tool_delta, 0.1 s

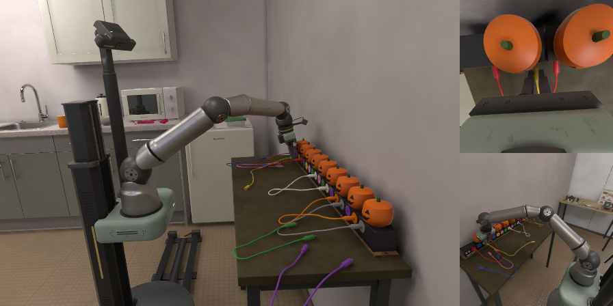R 278 368 1256, 24 97 0, 1 0 -100, 10. Base. Camera 418, -1 26 97, 100 5 0

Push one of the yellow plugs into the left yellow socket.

R509501502500501500490 B500500500
